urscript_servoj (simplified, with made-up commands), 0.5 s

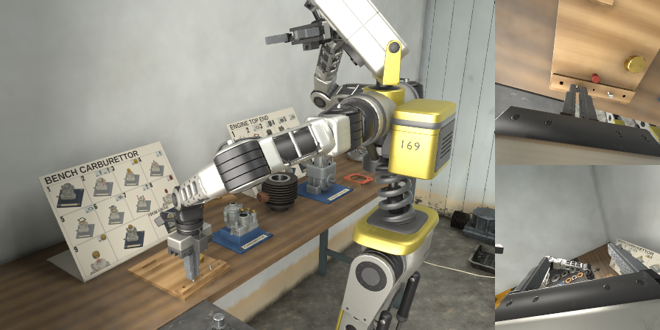R joints 82 10 -30 127 -112 72 44, 294 82 1421, 27 96 -7, 95 -27 -15, 110. L joints 84 83 -115 104 -100 60 24, 336 434 864, 0 0 -100, 0 -100 0, 8. Torso joints 480. Base. Camera -371 1106 1482, 58 -75 -33, -79 -61 -2
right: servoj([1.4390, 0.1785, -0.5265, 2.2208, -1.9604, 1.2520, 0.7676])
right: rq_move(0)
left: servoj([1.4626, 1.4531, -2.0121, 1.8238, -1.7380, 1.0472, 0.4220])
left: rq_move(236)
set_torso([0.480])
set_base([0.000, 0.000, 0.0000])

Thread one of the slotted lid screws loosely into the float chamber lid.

right: servoj([1.4384, 0.1788, -0.5262, 2.2204, -1.9599, 1.2517, 0.7668])
left: servoj([1.5867, 1.5304, -1.8478, 1.9668, -1.6751, 1.3266, 0.8132])
left: rq_move(254)
set_base([0.000, 0.000, -0.0002])
